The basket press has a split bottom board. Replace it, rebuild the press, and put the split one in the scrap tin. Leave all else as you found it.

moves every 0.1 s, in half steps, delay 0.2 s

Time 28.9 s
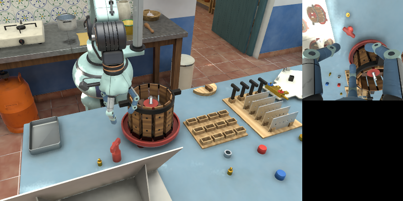C536 R473620402500600499521501598064t500460647i535520646m466520646e452526481

R576506596
R567528584502496500500
R554550567
R533556541
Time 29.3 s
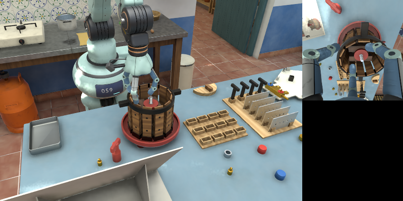C536 R489618423499600499518501598065t500460647i535520646m465520646e455518494

R515546517501498498500
R503526505
hold
R500500500
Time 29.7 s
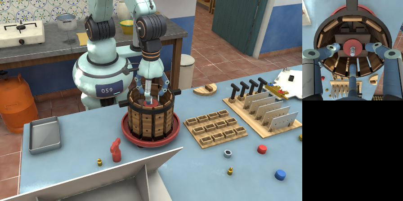C536 R497628433500600499516501599065t500460647i535520646m465520646e458519495

hold
hold
hold
hold
R500502498
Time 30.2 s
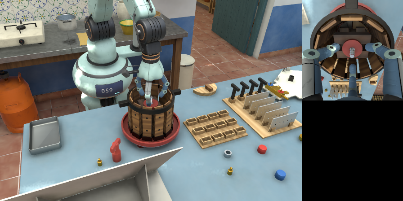C536 R497629433500600500515500599065t500460647i535520646m465520646e458519495

hold
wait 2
R500514500
R500528500
R502532500
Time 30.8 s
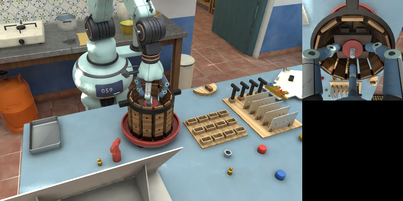C536 R497630433500600500515500599065t500460647i535520646m465520646e458519495

R502528500
R500516502
hold
hold
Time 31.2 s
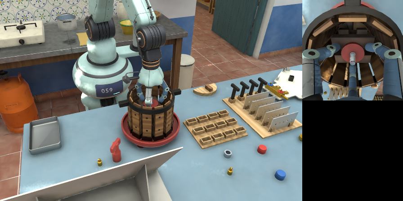C536 R497636433500600500515500599065t500460647i535520646m465520646e460521492

hold
R500500500i501501501
Rt500505500i497498501m504497500
R500500500
R500500500t500505500i496498500
R500500500500500500500t500505500i495498500m504498500
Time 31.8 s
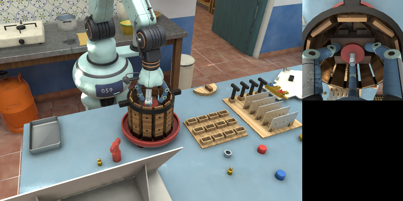C536 R497636433500600500515500599062t500462647i534520647m467519646e460521492

Rt500505500i495498500m504498500
Rt500505500i496498500
R500500500t500499500i496497500m499500500
Rt500504499i496497499m504497499
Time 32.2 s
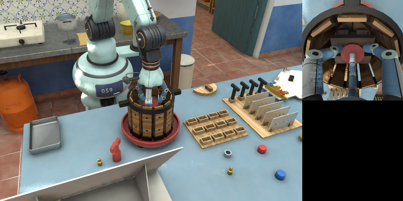C536 R497636433500600500515500599052t500467647i529517647m470518647e460521492

Rt500512496i487492495m514492495
Rt500520493i479488490m523487490
Rt500521492i476486488m525485488
R500496500m525485489
R500484500
R500468500i476487489
R500460500
